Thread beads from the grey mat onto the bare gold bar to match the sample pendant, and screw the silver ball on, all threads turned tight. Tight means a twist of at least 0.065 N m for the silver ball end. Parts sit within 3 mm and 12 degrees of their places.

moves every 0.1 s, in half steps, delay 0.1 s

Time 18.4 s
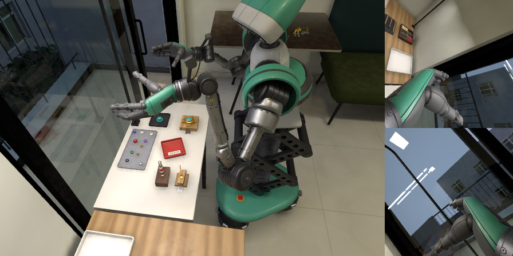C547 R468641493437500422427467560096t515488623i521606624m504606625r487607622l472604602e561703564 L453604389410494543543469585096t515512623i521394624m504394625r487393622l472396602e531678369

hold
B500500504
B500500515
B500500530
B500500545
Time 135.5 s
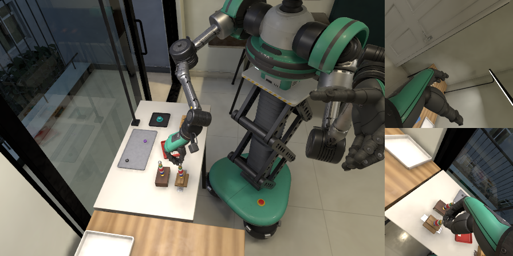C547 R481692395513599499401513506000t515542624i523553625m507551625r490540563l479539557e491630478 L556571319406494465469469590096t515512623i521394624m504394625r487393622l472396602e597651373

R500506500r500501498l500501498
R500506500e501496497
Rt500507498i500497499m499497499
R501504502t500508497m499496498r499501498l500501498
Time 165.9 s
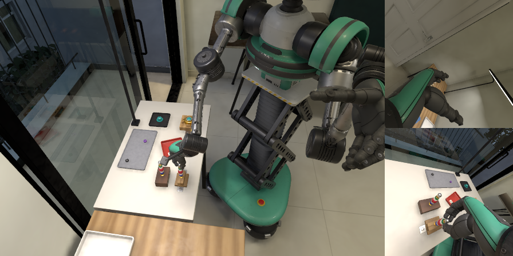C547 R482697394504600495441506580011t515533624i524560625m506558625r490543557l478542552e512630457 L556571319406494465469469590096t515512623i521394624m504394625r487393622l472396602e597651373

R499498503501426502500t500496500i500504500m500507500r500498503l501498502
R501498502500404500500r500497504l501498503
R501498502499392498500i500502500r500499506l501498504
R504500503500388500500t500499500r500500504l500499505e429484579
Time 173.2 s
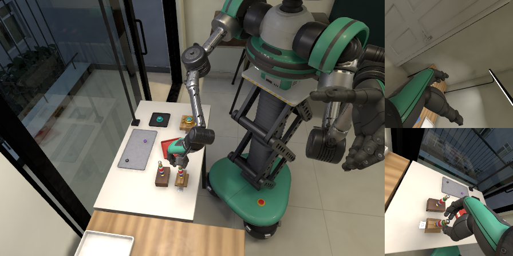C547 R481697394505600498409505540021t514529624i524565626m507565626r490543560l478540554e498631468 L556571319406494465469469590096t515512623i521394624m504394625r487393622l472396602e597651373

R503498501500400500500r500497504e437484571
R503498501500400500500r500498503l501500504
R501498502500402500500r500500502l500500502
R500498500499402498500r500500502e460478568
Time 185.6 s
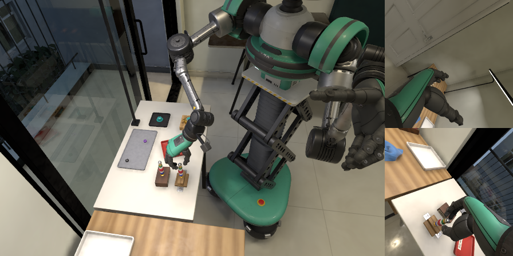C547 R482697395505600502403505476021t515529624i524565625m506565625r490540566l478539559e487626481 L556571319406494465469469590096t515512623i521394624m504394625r487393622l472396602e597651373

hold
hold
R499498498e499492498
hold
hold
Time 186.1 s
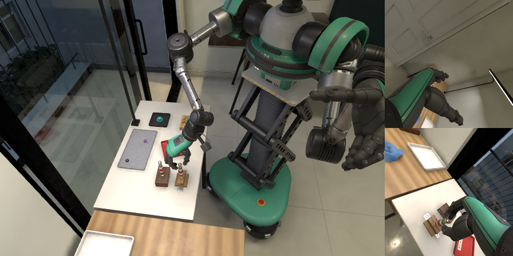C547 R482696394505600501403505477021t515529624i524565625m506565625r490540566l478539559e487625481 L556571319406494465469469590096t515512623i521394624m504394625r487393622l472396602e597651373

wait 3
Rt500504500i500495500m500495500
R501498502
R501498502500502500500t500504500i500495500m500495500
Rt500504500i500495500m500495500
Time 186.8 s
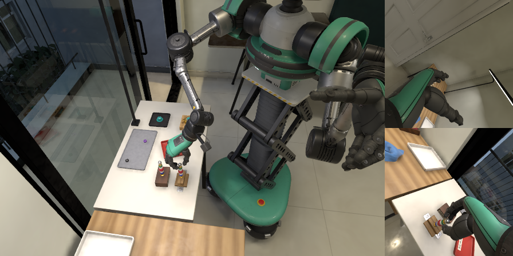C547 R482696395505600501403505477013t515532624i524560625m506561625r490540566l478539559e487625481 L556571319406494465469469590096t515512623i521394624m504394625r487393622l472396602e597651373

R500500500t500504500i500495500m500495500
Rt500504500i500495500m500495500
Rt500501500i500499500m500499500
Rt501508497i499496498m500497498r500500499l501500499
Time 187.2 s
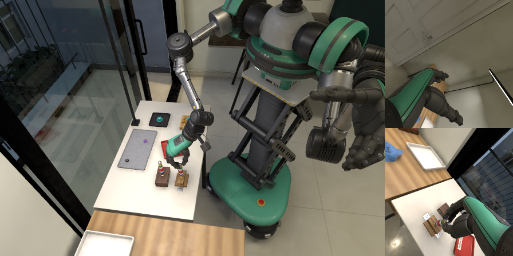C547 R482696395505600501403505477007t515534625i524556626m506556626r490540566l478539559e487625481 L556571319406494465469469590096t515512623i521394624m504394625r487393622l472396602e597651373

R500500500500502500500t501516494i498493497m499494496r500500497l501500497
Rt502520492i498491496m499491495
Ri498491496r500500497
R501500502500502500500i498490496m500491496r500500497l500500498
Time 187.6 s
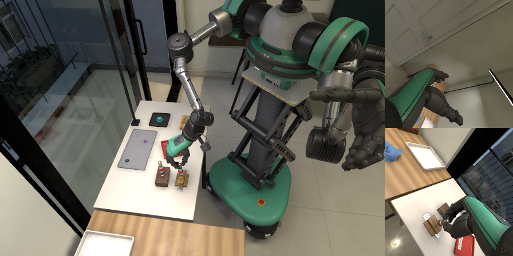C547 R482696395505600501403505478004t515537623i524556625m506556625r490540563l479539557e487625481 L556571319406494465469469590096t515512623i521394624m504394625r487393622l472396602e597651373

R501500502500514500500t502517494l500500498
R500498500500528500500r500500497l500501498
R500500500500544500500
R500500500500558500500r500501497l500501498
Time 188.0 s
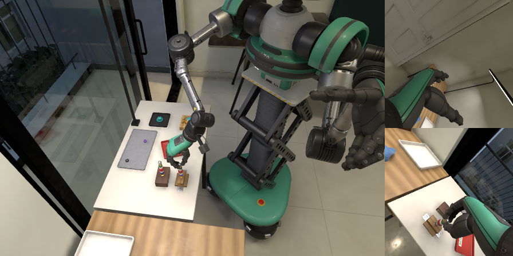C547 R482696395505600500400505493003t515537623i524556625m506556625r490540560l479540554e490627477 L556571319406494465469469590096t515512623i521394624m504394625r487393622l472396602e597651373

R502498499500564500500e536508456
R502500499500564500500
R500498500500564500500t506518494m499489495r500501498l500501498
R500500500500562500500
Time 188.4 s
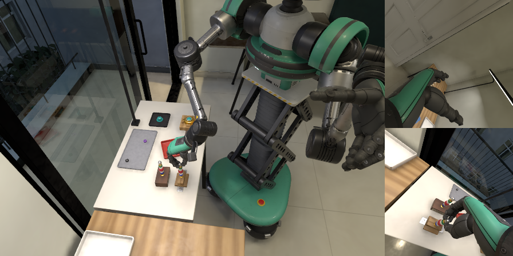C547 R482696394505600498408505539003t512537623i524554625m507557626r490541558l478541553e498629468 L556571319406494465469469590096t515512623i521394624m504394625r487393622l472396602e597651373

R500500500500550500500
R503498501500536500500t510517494m499488494r499501499
R501498502500520500500
hold
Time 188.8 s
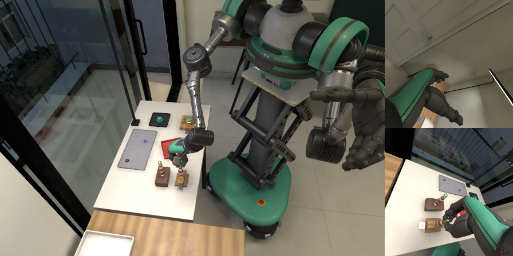C547 R482696395504600496426505567002t511538623i524554624m506557626r490542556l478542551e505630462 L556571319406494465469469590096t515512623i521394624m504394625r487393622l472396602e597651373

hold
Rt511517493r500501500
hold
hold
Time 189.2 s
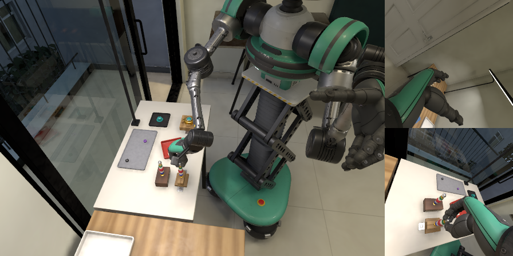C547 R482697395504600496426505568002t511538623i524554625m505557626r490543556l478542551e505630462 L556571319406494465469469590096t515512623i521394624m504394625r487393622l472396602e597651373

R499498498t512516494
hold
Ri496488495
Rt507516494m500494496
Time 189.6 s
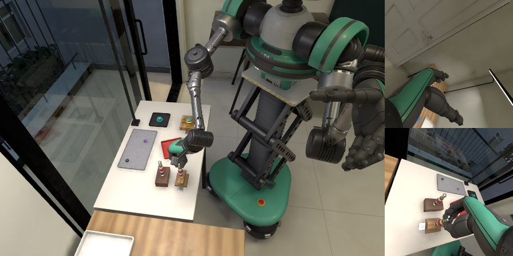C547 R482696394504600496426505568001t516538623i525557625m505553624r490543556l478542551e505630462 L556571319406494465469469590096t515512623i521394624m504394625r487393622l472396602e597651373

hold
Rt505516494i497488495m500495497
Rt503508498i499494498m500497499
Rt500499500i500499500m500500501
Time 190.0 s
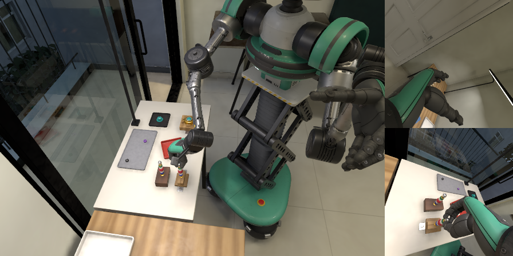C547 R482697394504600496426505567001t516538623i524557626m505552624r490543556l478542551e505630462 L556571319406494465469469590096t515512623i521394624m504394625r487393622l472396602e597651373

R500498500500498500500i500501500m500501500
R500498500t500498500i499501500m500501500
R500498500500488500500i499502499m500502499
R500498500500472500500t500498500m500503500
